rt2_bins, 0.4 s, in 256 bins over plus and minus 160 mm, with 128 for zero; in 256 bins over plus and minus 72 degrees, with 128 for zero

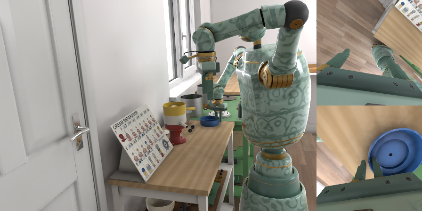R 188 -510 37, 0 0 -100, 82 -57 0, 20. L 390 380 424, 0 0 -100, 0 -100 0, 110. Base. Camera 554 1473 662, 2 -97 -24, -100 0 -8

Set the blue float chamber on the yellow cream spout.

0 128 128 129 128 128 128 255 128 128 128 128 128 128 0 128 128 128
